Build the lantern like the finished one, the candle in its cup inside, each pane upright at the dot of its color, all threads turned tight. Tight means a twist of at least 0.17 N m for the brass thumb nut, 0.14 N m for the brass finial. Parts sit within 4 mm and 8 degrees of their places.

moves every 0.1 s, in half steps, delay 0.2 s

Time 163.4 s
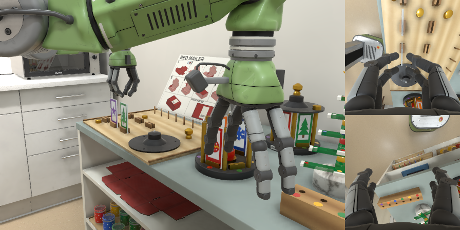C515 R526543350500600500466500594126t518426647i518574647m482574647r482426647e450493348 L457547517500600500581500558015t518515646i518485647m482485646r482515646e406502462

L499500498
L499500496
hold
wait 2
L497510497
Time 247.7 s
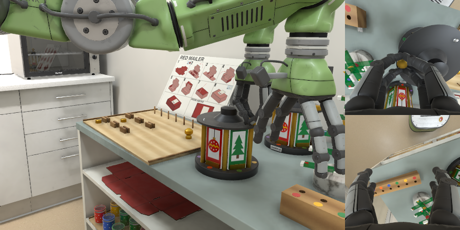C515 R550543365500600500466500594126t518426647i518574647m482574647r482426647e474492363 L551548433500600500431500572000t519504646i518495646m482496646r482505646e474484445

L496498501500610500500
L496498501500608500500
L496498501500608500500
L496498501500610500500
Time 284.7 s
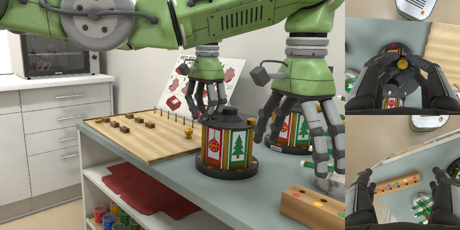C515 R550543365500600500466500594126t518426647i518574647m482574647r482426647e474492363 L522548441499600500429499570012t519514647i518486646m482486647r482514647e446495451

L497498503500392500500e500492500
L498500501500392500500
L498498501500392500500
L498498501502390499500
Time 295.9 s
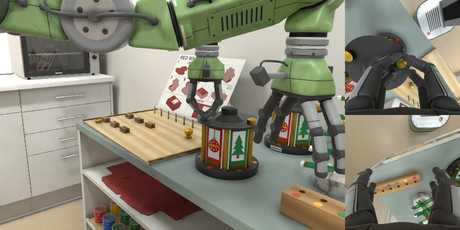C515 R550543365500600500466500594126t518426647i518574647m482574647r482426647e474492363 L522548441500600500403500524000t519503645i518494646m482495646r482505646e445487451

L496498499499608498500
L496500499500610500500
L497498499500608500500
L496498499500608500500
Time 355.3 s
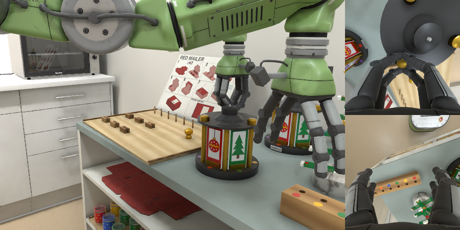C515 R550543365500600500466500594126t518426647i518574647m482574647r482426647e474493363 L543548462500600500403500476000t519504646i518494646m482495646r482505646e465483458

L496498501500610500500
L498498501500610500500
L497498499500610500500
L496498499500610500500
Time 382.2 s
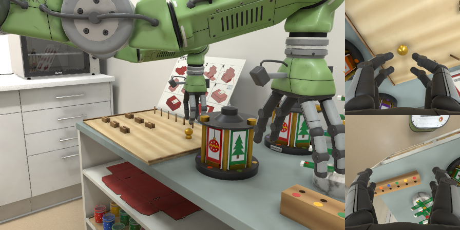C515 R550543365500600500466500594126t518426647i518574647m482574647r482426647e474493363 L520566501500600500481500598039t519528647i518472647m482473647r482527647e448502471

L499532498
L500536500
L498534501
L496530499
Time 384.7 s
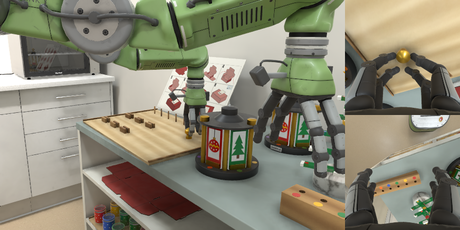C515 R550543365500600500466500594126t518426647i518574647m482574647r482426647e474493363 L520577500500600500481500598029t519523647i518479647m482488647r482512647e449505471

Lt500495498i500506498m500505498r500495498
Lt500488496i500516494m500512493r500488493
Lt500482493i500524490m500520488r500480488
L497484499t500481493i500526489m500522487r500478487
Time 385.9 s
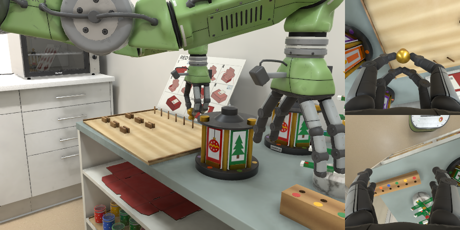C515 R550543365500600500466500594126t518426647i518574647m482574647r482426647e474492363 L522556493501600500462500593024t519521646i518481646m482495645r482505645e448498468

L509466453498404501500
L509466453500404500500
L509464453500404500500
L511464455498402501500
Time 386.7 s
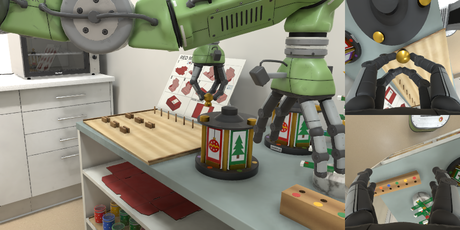C515 R550543365500600500466500594126t518426647i518574647m482574647r482426647e474492363 L527540472500600500403500476024t519521646i518481646m482495645r482505645e451483461

L509464453498404501500
L509464455497404499500
L509466455499404498500
L510464451500406500500
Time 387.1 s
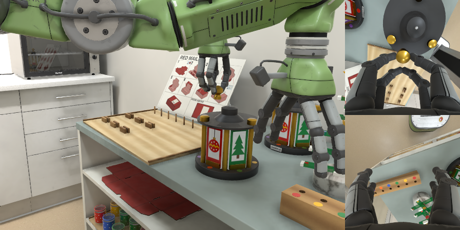C515 R550543365500600500466500594126t518426647i518574647m482574647r482426647e474492363 L529534463500600500436500424024t519521646i518481646m482495645r482505645e453474458

L511460446500412500500
L511472448500432500500
L509502455498460501500
L505528469498482501500
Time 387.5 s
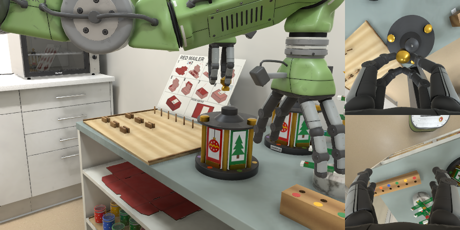C515 R550543365500600500466500594126t518426647i518574647m482574647r482426647e474492363 L533525451500600500509500400024t519521646i518481646m482495645r482505645e455470454

L501538489
L496530499499498498500
L494514502
hold
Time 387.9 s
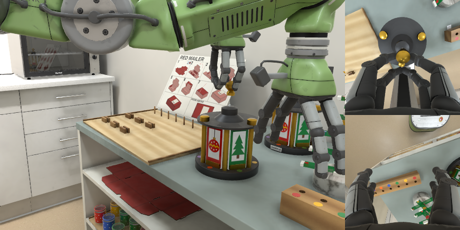C515 R550543365500600500466500594126t518426647i518574647m482574647r482426647e474492363 L535528444499600500527500404024t519521646i518481646m482495645r482505645e458471451

Le510548497
hold
L499500503
L499504504
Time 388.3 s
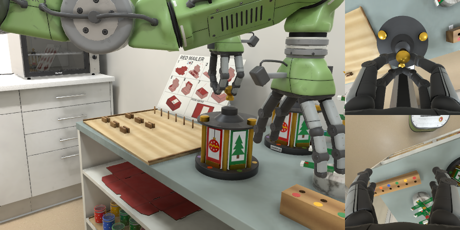C515 R550543365500600500466500594126t518426647i518574647m482574647r482426647e474492363 L534531444500600500528500404024t519521646i518481646m482495645r482505645e457473451

L499508503
L496508501502500499500
L496508501
L496508501
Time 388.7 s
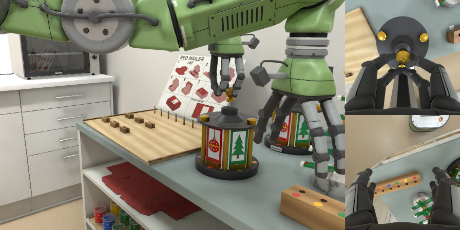C515 R550543365500600500466500594126t518426647i518574647m482574647r482426647e474492363 L535533444500600500528500404024t519521646i518481646m482495645r482505645e457473451

L496506501
hold
hold
hold
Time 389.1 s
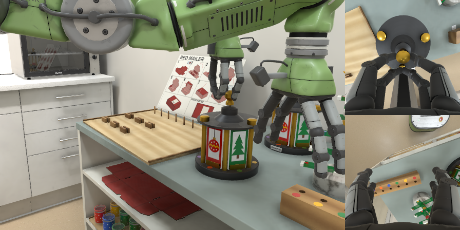C515 R550543365500600500466500594126t518426647i518574647m482574647r482426647e474492363 L534535444500600501528501404024t519521646i518481646m482495645r482505645e457474451

hold
hold
L496496508500534500500
L495496512500570500500
L498498513499582498500
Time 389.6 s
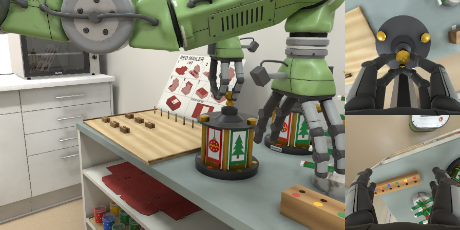C515 R550543365500600500466500594126t518426647i518574647m482574647r482426647e474492363 L535535445500600500525500403024t519521646i518481646m482495645r482505645e457474451

L498498513499582498500
L500496513500582500500
L504496511500584500500
L505498511500584500500
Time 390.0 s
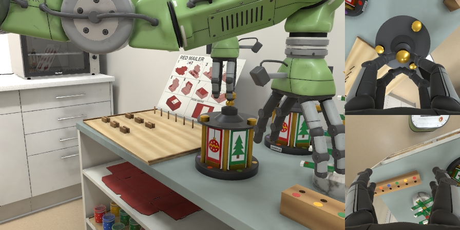C515 R550543365500600500466500594126t518426647i518574647m482574647r482426647e474492363 L535535447500600500465500406024t519521646i518481646m482495645r482505645e457477452

L505496509500584500500
L507496508500584500500
L508498506499582498500
L508496504499582498500
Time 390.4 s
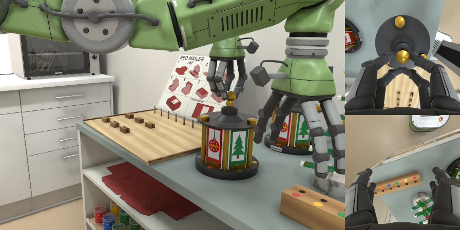C515 R550543365500600500466500594126t518426647i518574647m482574647r482426647e474492363 L536535449500600500421500439024t519520646i518480647m482495645r482505645e459479453

L509496503500584500500
L509498501500584500500
L508496500500584500500
L508496498500582500500
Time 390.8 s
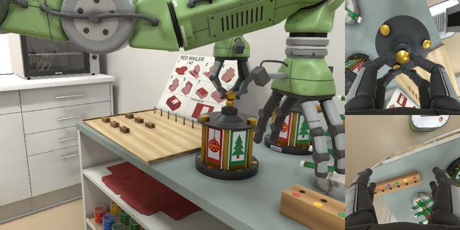C515 R550543365500600500466500594126t518426647i518574647m482574647r482426647e474492363 L539535450500600500400500505024t519520646i518480647m482495645r482505645e462481453

L507498496500584500500
L506498494500584500500
L504496492500582500500
L503496491500584500500
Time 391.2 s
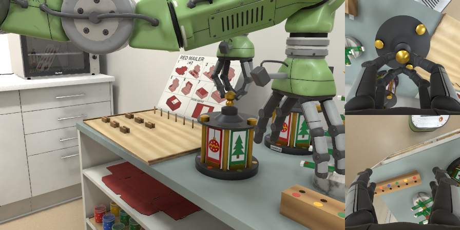C515 R551543365500600500466500594126t518426647i518574647m482574647r482426647e474492363 L542535449500600500422500563024t519520646i518480647m482495645r482505645e465483453

L501498489500584500500
L499496490500584500500
L498496488498582501500
L496496489500582500500
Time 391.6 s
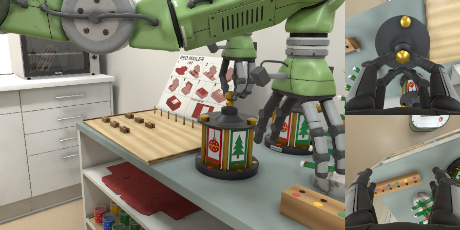C515 R551543365500600500466500594126t518426647i518574647m482574647r482426647e474492363 L543535447500600500474500597024t519520646i518480647m482495645r482505645e467485452

L495496489500584500500
L493496490500584500500
L491496490500582500500
L489496491500582500500
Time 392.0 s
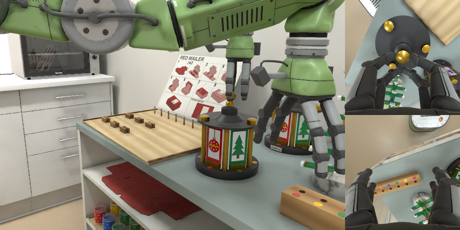C515 R550543365500600500466500594126t518426647i518574647m482574647r482426647e474492363 L543535444500600500528500596024t519520646i518480647m482495645r482505645e467487450

L487496493500584500500
L486496494500584500500
L486496496500578500500
L491496499500548500500
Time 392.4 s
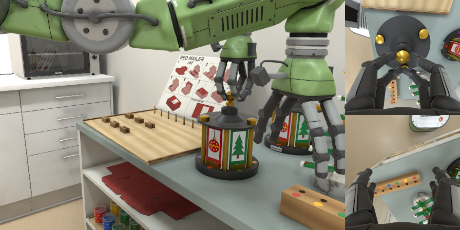C515 R550543365500600500466500594126t518426647i518574647m482574647r482426647e474492363 L541535442500600500584500554024t519520646i518480647m482495645r482505645e467490450

Lt500484494i500527488
L496496501
hold
Lt500487496i500520492m500516492r500484492
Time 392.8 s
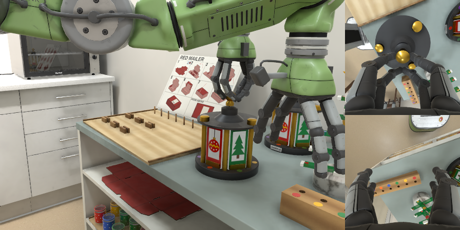C515 R550543365500600500466500594126t518426647i518574647m482574647r482426647e474492363 L540535441500600500596500528024t519521647i518481647m482495645r482505645e466492449

Lt500496499i500507498m500506498r500494498
Lt500501500i500499500m500499500r500501500
Li500499500m500499500r500501500
Lt500501499i500498499m500498499r500502499
Lt500502499i500498499m500498499r500502499
L496500501t500503500i500497500m500497500r500503500
hold
L497500503500494500500t500501500i500499500m500493501r500507501
L500500508500458500500t500498500i500502500m500489501r500511501
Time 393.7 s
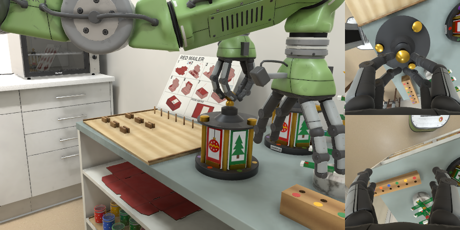C515 R550543365500600500466500594126t518426647i518574647m482574647r482426647e474492363 L540535441500600500596500528031t519524646i518477646m482491645r482509645e466492449

L500502515500420500500t500496500i500503500m500490501r500510501
L497502518500402500500
L493500517500400500500m500496500r500504500
L489498512500400500500m500498500r500502500
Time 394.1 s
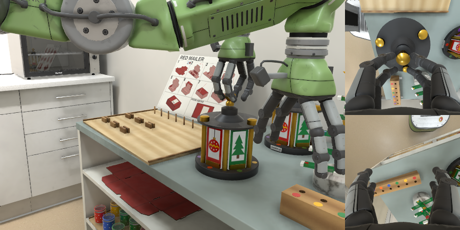C515 R550543365500600500466500594126t518426647i518574647m482574647r482426647e474492363 L541535443500600500577500564029t519523647i518478647m482481646r482519646e466491450

L486498509500398500500
L491498505500400500500
L495498504500400500500
L498498501500400500500
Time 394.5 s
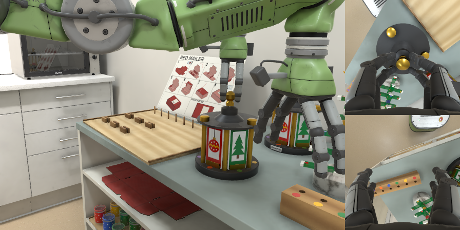C515 R550543365500600500466500594126t518426647i518574647m482574647r482426647e474492363 L539535445500600500511500599027t519521647i518478647m482479647r482521647e463487451

L498498501500398500500
L496498501500398500500
L496498501500400500500
L496498501500400500500
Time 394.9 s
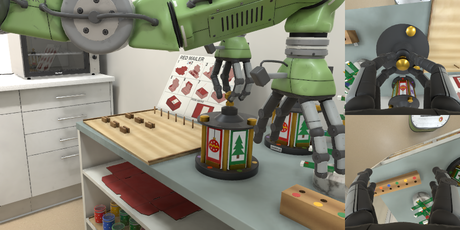C515 R550543365500600500466500594126t518426647i518574647m482574647r482426647e474492363 L539535445500600500439500580027t519521647i518478647m482479647r482521647e462483451

L498498501500398500500
L496500501500400500500
L496498501500400500500
L496498501502400499500
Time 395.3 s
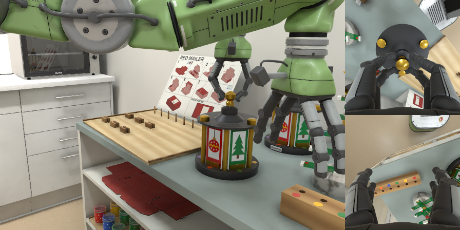C515 R550543365500600500466500594126t518426647i518574647m482574647r482426647e474492363 L539535445500600500403500525027t519521647i518478647m482479647r482521647e462478451

L498498501502398499500
L498498501499398498500
L498498501499400498500
L496500501500400500500
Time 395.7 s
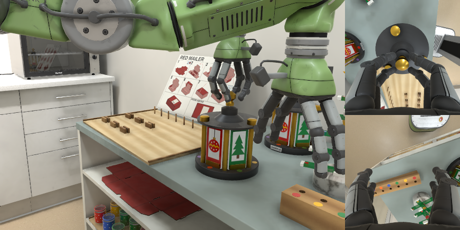C515 R550543365500600500466500594126t518426647i518574647m482574647r482426647e474492363 L539535445500600500418500443027t519521647i518478647m482479647r482521647e462474451

L496498501500400500500
L496498501500398500500
L497498503500406500500
L497498503500442500500
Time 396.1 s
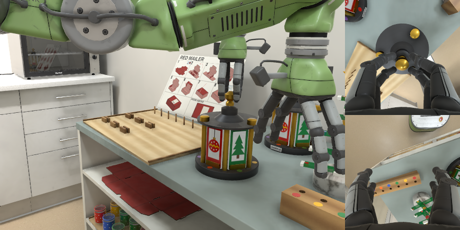C515 R550543365500600500466500594126t518426647i518574647m482574647r482426647e474492363 L539535445500600500479500402027t519521647i518478647m482479647r482521647e462473451

L496498501500478500500
hold
hold
hold
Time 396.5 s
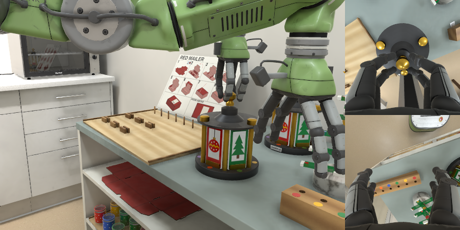C515 R550543365500600500466500594126t518426647i518574647m482574647r482426647e474492363 L539535446500600500516500401027t519521647i518478647m482479647r482521647e462473451

hold
Le502552499
Le502552499
Le502552499
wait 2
Lt500495500i500505500m500505500r500495500
hold
Lt500495500i500505500m500505500r500495500
Lt500495500i500505500m500505500r500495500
Lt500495500i500505500m500505500r500495500
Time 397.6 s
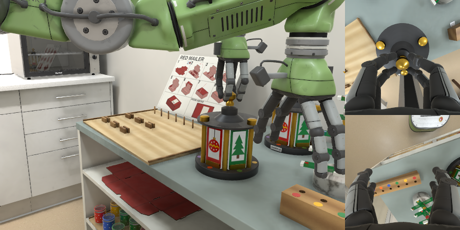C515 R550543365500600500466500594126t518426647i518574647m482574647r482426647e474492363 L539535446500600500515500401020t519518647i518481647m482482647r482518647e462473451

Lt500495500i500505500m500505500r500495500
Lt500499499i500502499m500502499r500498499
Lt500492496i500512495m500511495r500489495
Lt500490495i500515493m500514493r500486493
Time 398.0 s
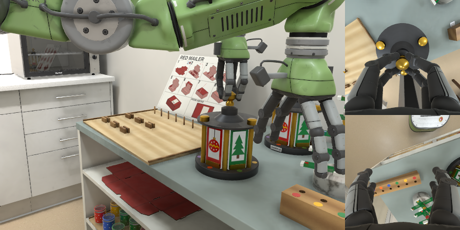C515 R550543365500600500466500594126t518426647i518574647m482574647r482426647e474492363 L539535446500600500515500401010t519513647i518486647m482487647r482513647e462473451

Lt500489495i500515493m500514493r500486493
L496498501499526498500t499488494i500518491m500516492r500484492
L496498501499570498500t499487494i500521489m500518491r500481491
L496496501500598500500
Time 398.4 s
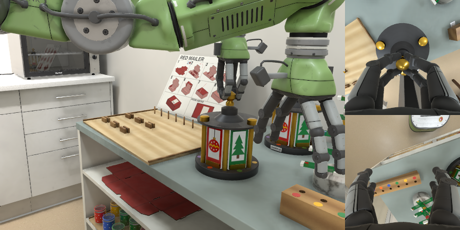C515 R550543365500600500466500594126t518426647i518574647m482574647r482426647e474492363 L539536446500600500515500401003t519509645i518490645m482492644r482508644e462473451

L496496501500608500500t499486493i500522488m500518490r500481490
L496496501500610500500t499485492i500524487m500520489r500479489
L496496501500610500500t499484492i500525486m500521488r500478488
L496496501500610500500t499483491i500526485m500522487r500478487
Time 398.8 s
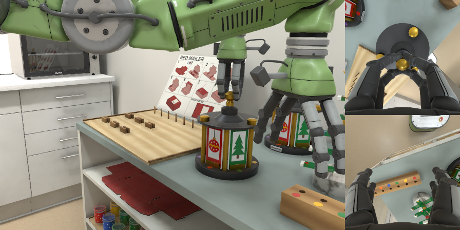C515 R550543365500600500466500594126t518426647i518574647m482574647r482426647e474492363 L539536446500600500462500407002t519508645i518491645m482494643r482506644e461476451

L496496501498610501500t499485492i500525486m500521488r500479488
L496496501498610501500t499487493i500523488m500519490r500481489
L494496502500612500500t499488494i500522489m500518491r500482491
L494496500499610498500t498489495i500521490m500517492r500483492
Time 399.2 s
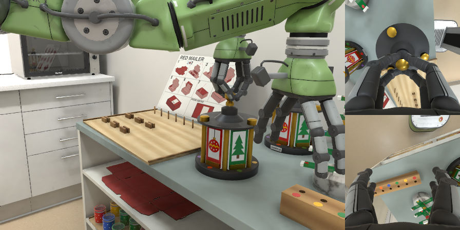C515 R551543365500600500466500594126t518426647i518574647m482574647r482426647e474492363 L539536446500600500406500466000t520506644i518491645m482494643r482506644e462479451

L494496500500610500500t498490495i500520490m500516492r500484492
L494498502500610500500t498491495i500519490m500515492r500485492
L494498502500610500500t499492496i500517492m500513494r500487494
L494498502500610500500t499493497i500515493m500511495r500489495
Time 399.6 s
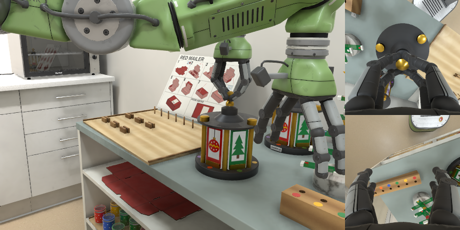C515 R551543365500600500466500594126t518426647i518574647m482574647r482426647e474492363 L539536446500600500411500546000t520506644i518491645m482494644r482506644e462483451

L494498502500610500500t499494497i500514494m500510495r500490495
L494498502501610502500i500513495m500509496r500491496
L494498502501610502500t499495497i500512495m500508496r500492496
L494498502500610500500t499496498i500511495m500507497r500493497
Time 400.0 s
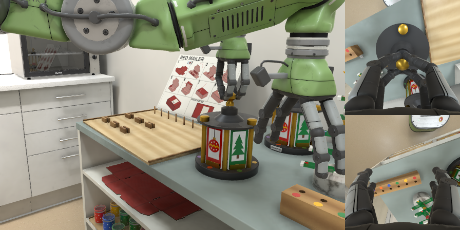C515 R551543365500600500466500594126t518426647i518574647m482574647r482426647e474492363 L539536446500600500484500599000t520507645i518491645m482494644r482507644e463487451

L493498504500610500500
L495498504500610500500
L495498504500610500500r500492496
L495498504500610500500
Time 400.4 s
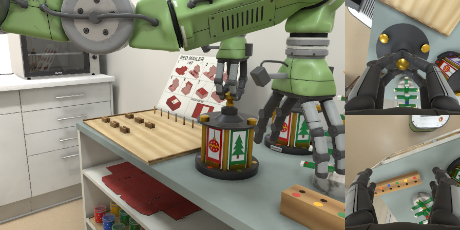C515 R550543365500600500466500594126t518426647i518574647m482574647r482426647e474492363 L539536445500600500562500578001t520507645i518491646m482494644r482507645e463490451

L495498504500612500500
L497498503500612500500
L497498503500610500500
L497498503500608500500t498494497i500512495m500508496r500491496
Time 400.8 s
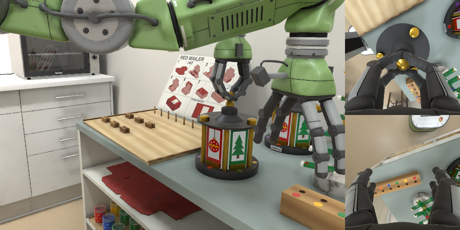C515 R550543365500600500466500594126t518426647i518574647m482574647r482426647e474492363 L539536445500600500599500517001t520507645i518491645m482494644r482507644e464494451

L497498503500610500500
L497496503500586500500r500490496
L496496501500540500500
Lt499495498i500510496m500506498r500492497
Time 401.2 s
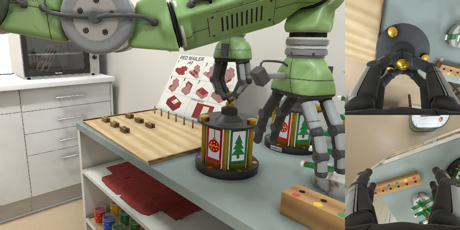C515 R550543365500600500466500594126t518426647i518574647m482574647r482426647e474492363 L539536446500600500572500431001t520508645i518491645m482494644r482508644e465497451

Lt499497499i500508497m500504499r500494498
L496498501499500498500
Li500507497m500504498r500495498
L496498501500500500500m500503498
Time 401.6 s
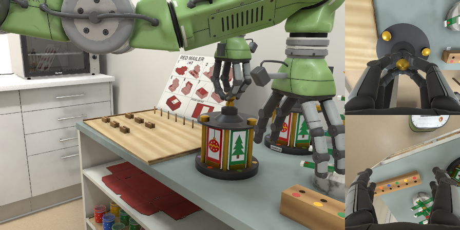C515 R551543365500600500466500594126t518426647i518574647m482574647r482426647e474492363 L539536446500600500559501419001t520508645i518491646m482494644r482508645e465497451

L498498501500494500500t499498499i500505498m500502499r500497499
L498498501500482500500t499503500i500500499m500496501r500502500
L496498501500458500500t499508501i500494501m500491502r500508502
L496498501500424500500t499509501i500491501m500489502r500510502
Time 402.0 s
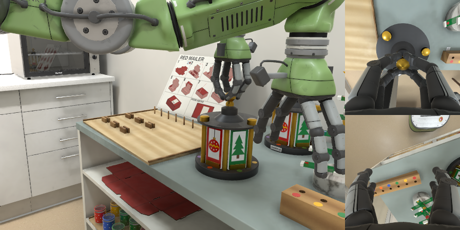C515 R550543365500600500466500594126t518426647i518574647m482574647r482426647e474492363 L539536446500600500559500419002t520508645i518491646m482494644r482508645e465498451

L498498501500402500500t499509501i500491501m500489502r500511502
L499500503500394500500m500494500r500509501
L499498503500394500500t499501500i500498500m500498500r500503500
L496498501500394500500
